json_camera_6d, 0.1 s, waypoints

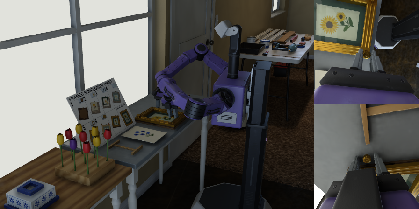R 32 32 2495, 0 94 34, 91 14 -40, 45. L 92 60 2208, 16 78 60, 87 17 -46, 24. Base. Camera 881, 0 -94 -34
{"right": {"position": [0.032, 0.032, 2.495], "rotation": [0.423, -0.305, 0.853, 0.906, 0.143, -0.398], "gripper": 0.045}, "left": {"position": [0.092, 0.060, 2.208], "rotation": [0.464, -0.600, 0.652, 0.871, 0.174, -0.460], "gripper": 0.024}, "base": [0.000, 0.000, 0.000]}

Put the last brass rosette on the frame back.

{"right": {"position": [0.032, 0.032, 2.495], "rotation": [0.423, -0.305, 0.853, 0.906, 0.142, -0.398], "gripper": 0.013}, "left": {"position": [0.091, 0.059, 2.208], "rotation": [0.464, -0.600, 0.652, 0.871, 0.176, -0.458], "gripper": 0.012}, "base": [0.000, 0.000, 0.000]}
